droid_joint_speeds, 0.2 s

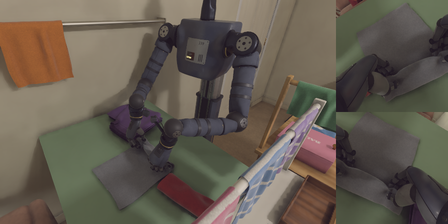R joints 24 13 -42 93 23 -85 58, 478 -31 838, -36 30 -88, 90 -14 -41, 6, tips 15 39 123, 21 60 125, 4 60 125, -13 59 122, -28 60 110. L joints 24 16 -29 88 32 -86 27, 501 107 837, -43 -18 -88, -90 14 41, 10, tips 16 -36 124, 21 -61 125, 4 -61 125, -13 -59 121, -28 -61 110. Torso joints 789. Base. Camera 905 490 1441, -65 -55 -53, -66 75 3

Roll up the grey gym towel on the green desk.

[-0.08, 0.05, -0.08, 0.15, -0.26, 0.14, 0.07, 0.79, 0.000, -0.038, 0.006, 0.000, 0.018, 0.005, 0.000, 0.014, 0.003, 0.000, 0.014, 0.000, 0.002, 0.021, 0.000, -0.15, 0.06, 0.02, 0.20, -0.11, 0.27, -0.01, 0.78, -0.004, 0.034, 0.005, 0.001, -0.018, 0.001, 0.000, -0.020, 0.001, 0.000, -0.015, 0.000, 0.003, -0.022, 0.000, 0.000, 0.000, 0.000, 0.00]
